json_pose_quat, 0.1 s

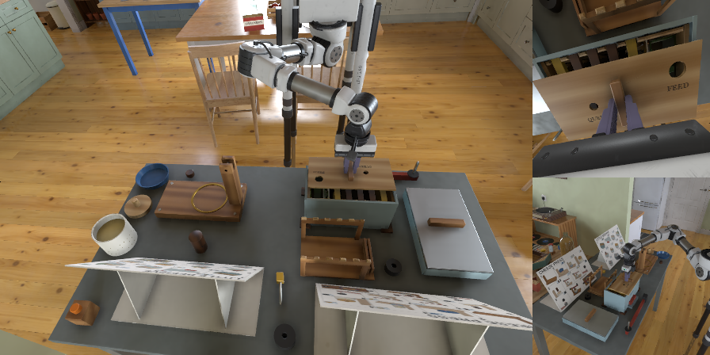R 693 84 180, 0 0 -100, 1 -100 0, 15. Base. Camera 1344 -46 848, -66 -14 -74, -13 99 -8
{"arm": {"position": [0.693, 0.084, 0.180], "rotation": [0.001, -1.000, -0.005, 0.000], "gripper": 0.015}, "base": [0.000, 0.000, 0.000]}

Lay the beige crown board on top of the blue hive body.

{"arm": {"position": [0.707, 0.084, 0.176], "rotation": [0.003, -1.000, -0.005, 0.009], "gripper": 0.001}}
